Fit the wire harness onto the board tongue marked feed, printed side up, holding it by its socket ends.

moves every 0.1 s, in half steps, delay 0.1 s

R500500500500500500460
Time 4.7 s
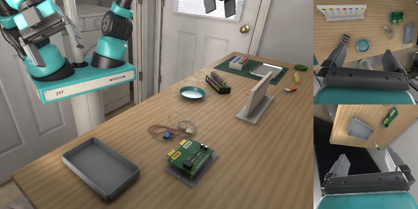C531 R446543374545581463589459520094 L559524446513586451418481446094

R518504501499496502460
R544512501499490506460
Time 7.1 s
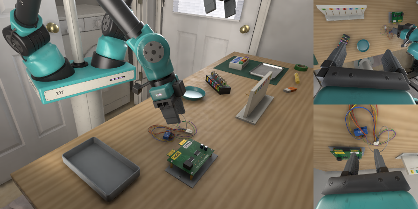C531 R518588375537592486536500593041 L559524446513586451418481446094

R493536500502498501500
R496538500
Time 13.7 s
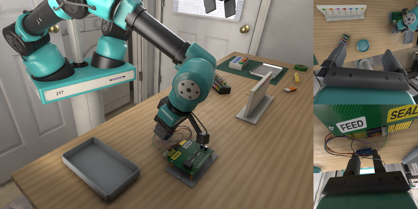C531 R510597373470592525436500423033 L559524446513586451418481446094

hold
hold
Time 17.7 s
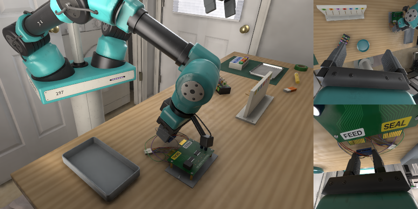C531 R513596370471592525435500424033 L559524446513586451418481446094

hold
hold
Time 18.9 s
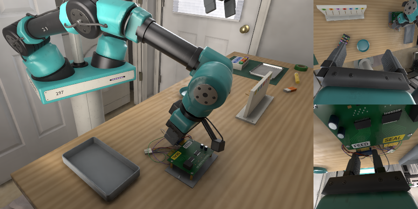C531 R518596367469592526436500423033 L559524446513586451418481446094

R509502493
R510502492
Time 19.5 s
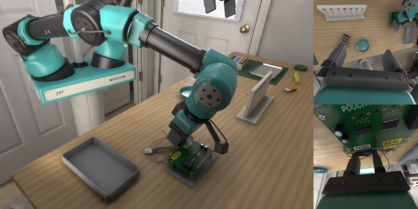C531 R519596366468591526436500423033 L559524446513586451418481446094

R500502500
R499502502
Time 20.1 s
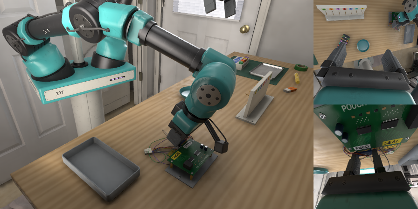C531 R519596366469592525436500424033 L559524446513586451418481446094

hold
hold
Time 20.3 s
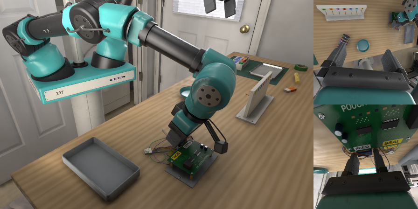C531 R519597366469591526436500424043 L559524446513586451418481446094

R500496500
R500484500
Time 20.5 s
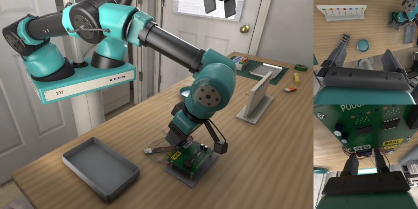C531 R519596366469591526436500424043 L559524446513586451418481446094

R500470500497500498500
R496456502488500488500
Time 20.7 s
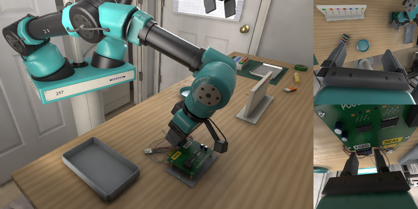C531 R519594366469592526436500424043 L559524446513586451418481446094

R493446503481500477500
R492450505476500467500
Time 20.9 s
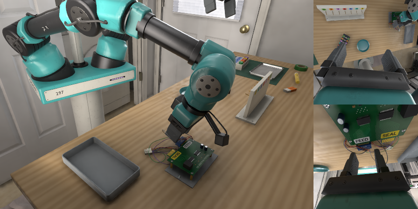C531 R518589366475595520436499424043 L559524446513586451418481446094

R492460505472500462509
R490462508466500459500
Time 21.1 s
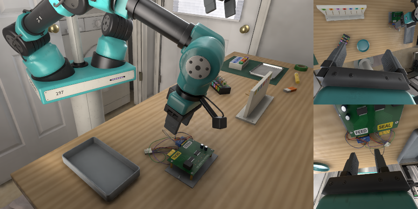C531 R517584367488599511435500424044 L559524446513586451418481446094

R488464509465502458514
R484466511470500461500
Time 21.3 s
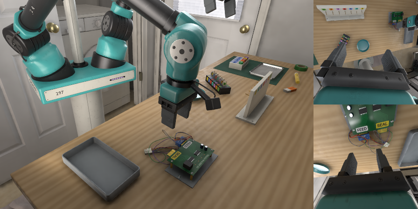C531 R516580368503600498435500424057 L559524446513586451418481446094

R482470515474500466500
R482474515476500469510
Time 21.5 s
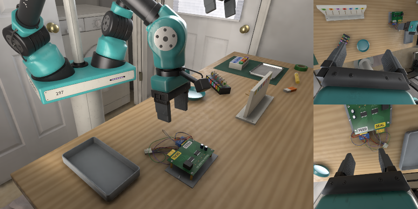C531 R514577369518598487435501424063 L559524446513586451418481446094

R477476519482500475500
R472478523490500482500
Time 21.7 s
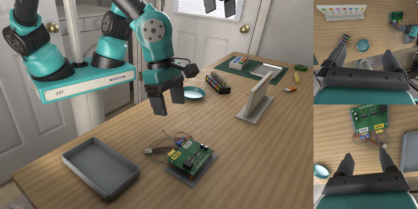C531 R512574371528594478435502424073 L559524446513586451418481446094

R479486515495500492500
R491496504498500496500
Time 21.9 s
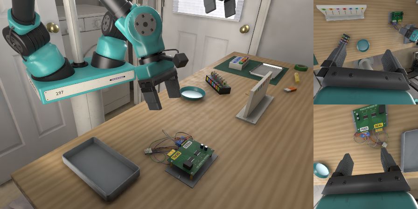C531 R509571373533591476436503424073 L559524446513586451418481446094

hold
hold
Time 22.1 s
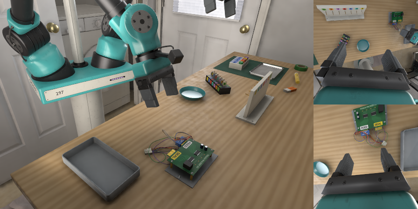C531 R508571373534591475436503424073 L559524446513586451418481446094

hold
hold
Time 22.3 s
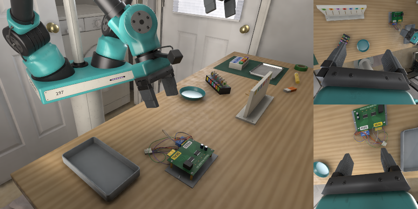C531 R508571373534591475436503424073 L559524446513586451418481446094

hold
hold
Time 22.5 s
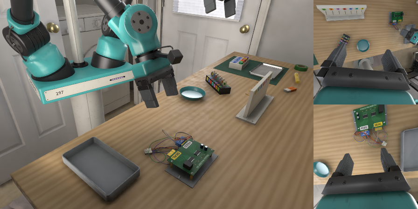C531 R508571373534591475436503424073 L559524446513586451418481446094

hold
hold
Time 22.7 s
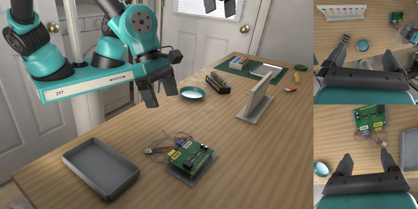C531 R508571373534591475436503424073 L559524446513586451418481446094

hold
hold
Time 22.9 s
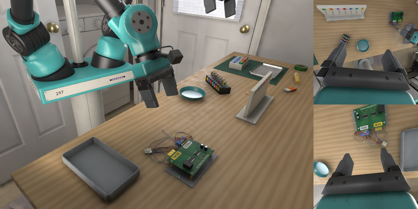C531 R508571373534591475436503424073 L559524446513586451418481446094

done
